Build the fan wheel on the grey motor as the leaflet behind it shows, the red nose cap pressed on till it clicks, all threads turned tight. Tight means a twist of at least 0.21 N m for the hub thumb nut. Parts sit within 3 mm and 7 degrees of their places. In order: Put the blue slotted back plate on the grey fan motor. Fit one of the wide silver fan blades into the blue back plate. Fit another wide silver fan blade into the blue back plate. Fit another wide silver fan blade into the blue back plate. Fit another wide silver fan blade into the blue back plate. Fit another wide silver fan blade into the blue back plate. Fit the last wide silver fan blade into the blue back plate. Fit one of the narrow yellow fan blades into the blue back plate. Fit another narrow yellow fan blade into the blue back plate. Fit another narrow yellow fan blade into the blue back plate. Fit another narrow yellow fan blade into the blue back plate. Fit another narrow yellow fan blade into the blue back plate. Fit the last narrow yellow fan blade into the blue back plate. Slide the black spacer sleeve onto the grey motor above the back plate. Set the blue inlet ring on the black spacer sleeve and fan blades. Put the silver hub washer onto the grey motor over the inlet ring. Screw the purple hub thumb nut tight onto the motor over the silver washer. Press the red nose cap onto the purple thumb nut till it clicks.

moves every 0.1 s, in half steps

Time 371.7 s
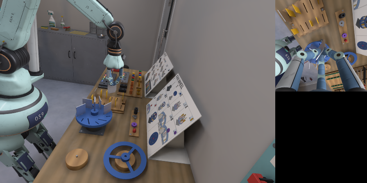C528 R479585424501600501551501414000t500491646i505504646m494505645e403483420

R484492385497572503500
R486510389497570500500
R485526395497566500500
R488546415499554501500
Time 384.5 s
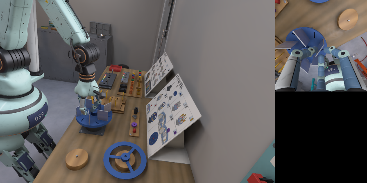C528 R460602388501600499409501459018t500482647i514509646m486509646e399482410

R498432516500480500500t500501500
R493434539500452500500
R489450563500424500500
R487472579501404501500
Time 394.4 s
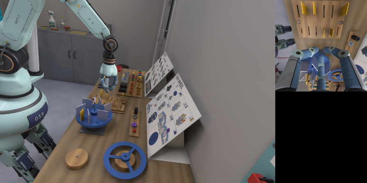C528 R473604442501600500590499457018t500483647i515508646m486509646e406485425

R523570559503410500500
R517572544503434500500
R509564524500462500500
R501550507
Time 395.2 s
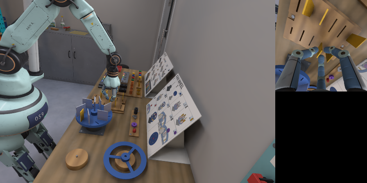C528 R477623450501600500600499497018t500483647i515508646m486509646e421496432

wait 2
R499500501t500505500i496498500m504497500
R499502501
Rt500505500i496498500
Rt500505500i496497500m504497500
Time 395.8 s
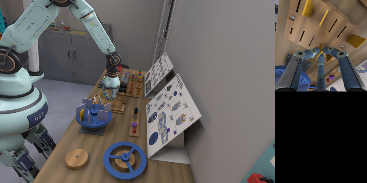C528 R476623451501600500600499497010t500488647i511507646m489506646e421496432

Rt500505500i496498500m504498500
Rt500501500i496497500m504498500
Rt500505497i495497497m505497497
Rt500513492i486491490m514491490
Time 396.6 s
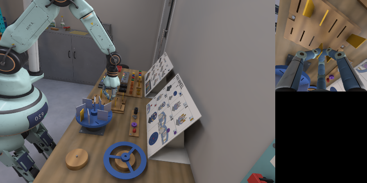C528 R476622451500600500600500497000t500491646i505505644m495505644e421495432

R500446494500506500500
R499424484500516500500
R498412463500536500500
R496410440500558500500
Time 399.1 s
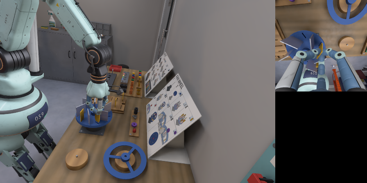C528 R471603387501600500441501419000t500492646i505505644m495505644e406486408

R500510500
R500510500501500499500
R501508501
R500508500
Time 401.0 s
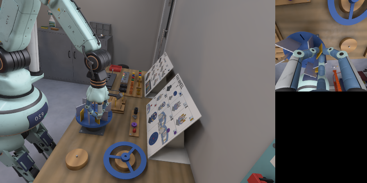C528 R472607386502600501441502420011t500485646i510507645m490507645e409488407

R501474499i504501501m496501501
R503458506500494500500
R504450518500484500500
R510456546500456500500
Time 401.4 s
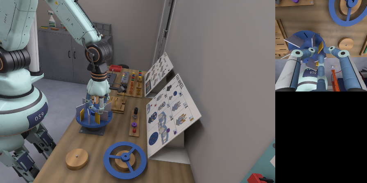C528 R472599388502600501445502416017t500483646i514508646m486508646e404485409

R517472575499426501500
R523490597499406501500
R524504607500396500500
R526516611500390500500
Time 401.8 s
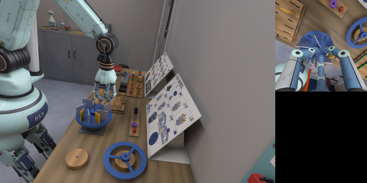C528 R476596407501600500508500400017t500483646i514508646m486508646e405484415

R524522612500390500500
R523530611501392501500
R523538608503394500500
R523546602503398500500
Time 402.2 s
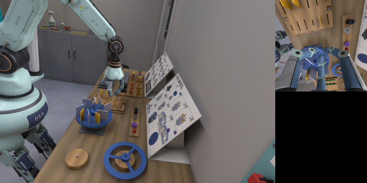C528 R481602432501600500579500438017t500483646i514508646m486508646e412488423

R523552597501404499500
R518560577501424499500
R511564555501446499500
R504558527503472500500
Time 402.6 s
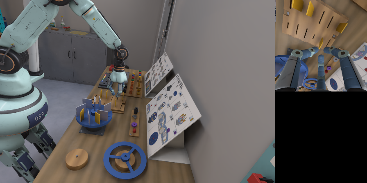C528 R485615449501600500600499493017t500483646i514508646m486508646e422496431

R501546507501490499500
R501534499
R499522499
R499510499
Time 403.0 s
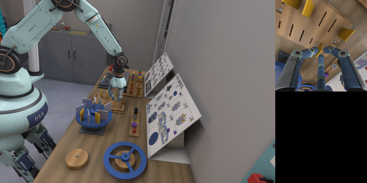C528 R486623450501600501600499497017t500483646i514508646m486508646e426500432

R500502500
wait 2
R500502500t500504500i497498500m503498500
R499502499
Rt500504500i497498500m503498500
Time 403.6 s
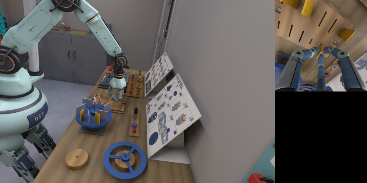C528 R485623450501600501600499497013t500485646i512507646m487507646e426500432

Rt500504500i496498500m504498500
Rt500504500i497498500m504498500
Rt500504500i496498500m504498500
Rt500499500i496497500m504497500
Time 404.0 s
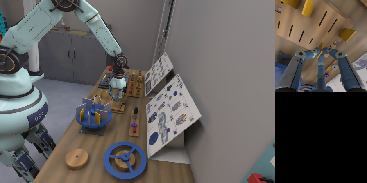C528 R485623450501600501600499497006t500489647i509506647m491506647e426500432

Rt500499500i496497500m499500500
Ri496497500
Rt500505498i495497497m505497497
R500488500t500513493i486492489m516490490
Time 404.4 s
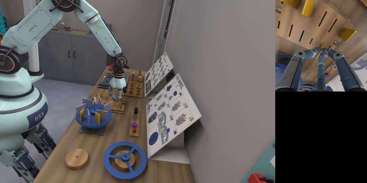C528 R485623450501600501600499497004t500488647i506504647m491505646e426500432

R500472500t500521488i478487481m525486482
R506450492500506500500t500521487i476486480m525485480
R515436478500516503500t500520488i477486481
R529430450499532501500
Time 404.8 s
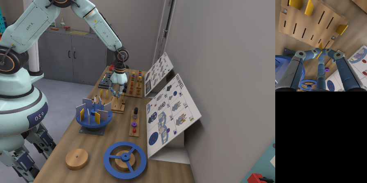C528 R487613448501600501600499491000t500490646i505503645m495504645e422496430

R537436423500550500500
R532444403500564500500
R519454393500570500500
R498462391500574500500
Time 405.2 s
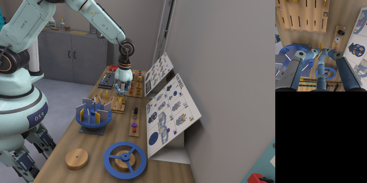C528 R493601428501600501586500449000t500490646i505503645m495504645e419493421

R477474392497576500500
R460488403497568500500
R454502420499556501500
R462516445499538501500
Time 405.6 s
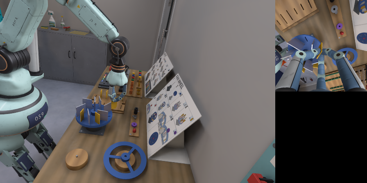C528 R486598407501600501550500413000t500490646i505503645m495504645e413489414

R474526467499524499500
R486524486
R496520496499502501500
hold
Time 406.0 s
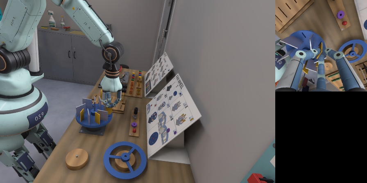C528 R482603402501600500540499408000t500490646i505503645m495504645e413489412

R501504501
hold
hold
hold
R500500500500502500500
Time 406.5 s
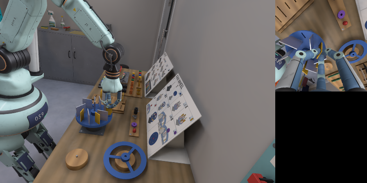C528 R483603402501600500540499408000t500490646i505503645m495504645e413489412

R499502501500504500500
R497504500500504500500
R499506499
R500508500
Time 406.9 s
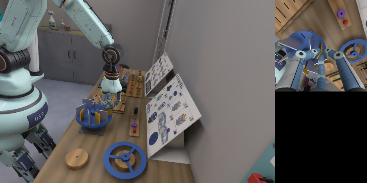C528 R482604402501600500538499407000t500490646i505503645m495504645e413489412

R500510500
R500510500
R500510500
R500510500
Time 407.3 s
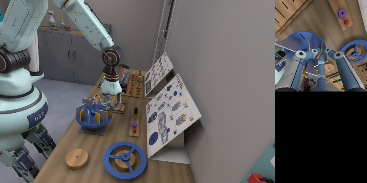C528 R482607402501600500538499407000t500490646i505503645m495504645e414490412

R500508500
R500504500
R500502500
hold
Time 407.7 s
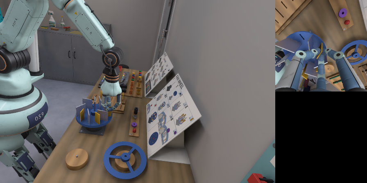C528 R482608402501600500538499407000t500490646i505503645m495504645e415491412

hold
R500500500t500510495i488493492m513492492
R500498500t500501500i499500500m501500500
Rt500498500i502501500m498501500
Rt500496500i503502500m497502500
R503498500t500494499i507503499m494503499
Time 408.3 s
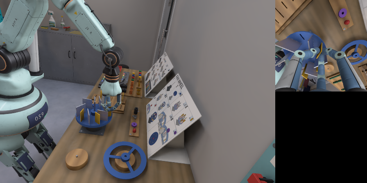C528 R482607402501600500538499407006t500486646i508505646m492505646e415491412

R506496500t500493499i507503500m494503500
R504486499t500497500i506503501m494503501
R501472501
R498456507500498500500t500501501
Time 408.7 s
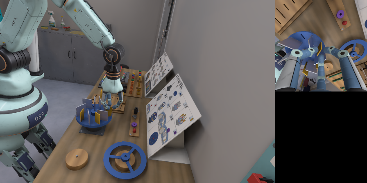C528 R483603402501600500538499407017t500482646i514508646m486509646e414490412

R495448518500492500500i501501500
R490456548500476500500
R484474582501460501500m499500500
R479492606500450503500
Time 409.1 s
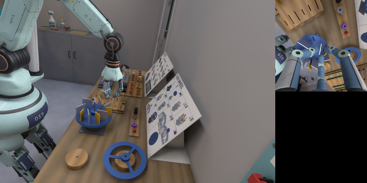C528 R480595415501600500557499418018t500483647i515509646m486509646e407486416

R476504614500446500500
R476516617501444501500
R475522615501444501500
R476530614503444500500
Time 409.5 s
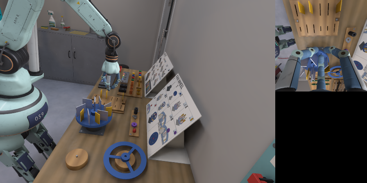C528 R475598441501600499586499449018t500483647i515509646m485509646e406485424

R476538614503444500500
R478544610503446500500
R479552603503450500500
R483560583501460501500
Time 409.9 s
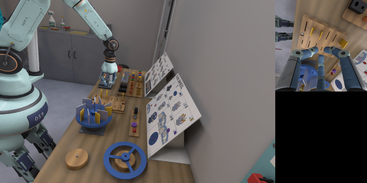C528 R470609464501600500599499486019t500483647i515509646m485509646e410488434

R486564563501470501500
R492558535501484499500
R497548511
R500536500
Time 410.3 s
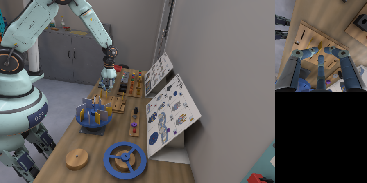C528 R468621471501600500600499496019t500483647i515509646m485509646e417494441

R500524497
R501512499
R500504500
hold
hold
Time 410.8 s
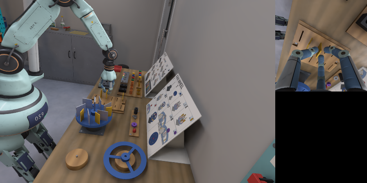C528 R468623471501600500600499496019t500483647i515509646m485509646e418496441

R497502500500498500500t500505500i496498500m504498500
R496502498500496500500
Rt500505500i496498500m504498500
Rt500505500i496497500m504497500
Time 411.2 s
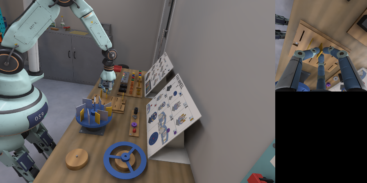C528 R468623471501600500600499498011t500487647i512507646m488507647e418496441

Rt500505500i496497500m504497500
Rt500505500i496497500m504497500
Rt500500499i495497500m500500499
Rt500499499i495496499m499500499
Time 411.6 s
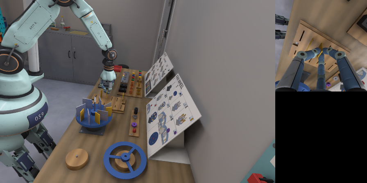C528 R468623471501600500600499498005t500490648i508506647m491506647e418496441

Rt500506497i495496497m505496497
R500498500t500516493i487492490m515490491
R500488500t500523488i480487484m524486484
R501474499t500524486i477485480m524485481
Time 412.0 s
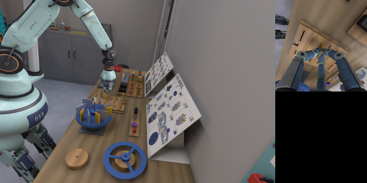C528 R468622471501600500600499498000t500491647i505505646m494505645e418495441

R502450490t500522486i478484481m523484482
R502434473500502500500m523485481
R507430444501504501500t500521487
R512434417501504501500
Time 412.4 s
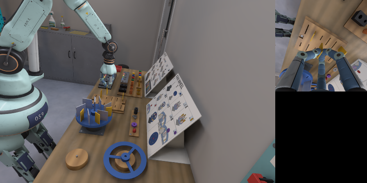C528 R469609464501600501600499496000t500492646i505505646m495505645e411489435

R514442398499504501500i477485480
R514454393499506501500
R515464389499506501500
R515474389497506500500
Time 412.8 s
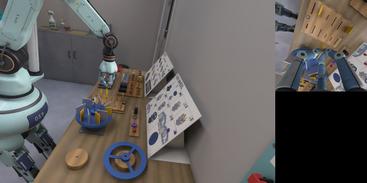C528 R472599441500600501600500493000t500492646i505505646m495505645e404484425

R514488398
R512502411499504499500
R509516437
R505526462499502501500
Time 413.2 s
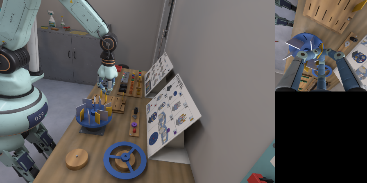C528 R474598422501600501599499490000t500492646i505505646m495505645e404484419

R503526483
R502520496
R500512500499500499500
hold
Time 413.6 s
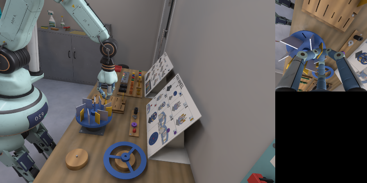C528 R475603420501600500599500489000t500492646i505505646m495505645e407486418

hold
hold
R500500500500502500500
R499504499500504500500
R499506499
